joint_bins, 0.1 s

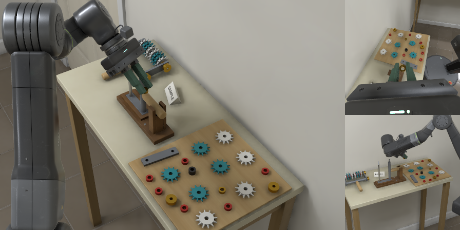R joints -36 46 72 -35 92 -47, 570 142 214, 1 -71 -71, -100 -1 0, 17. Torso joints 492. Camera -207 -527 1102, 58 43 -70, 59 -80 0

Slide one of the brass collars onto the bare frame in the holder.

124 132 117 124 129 118 0 128
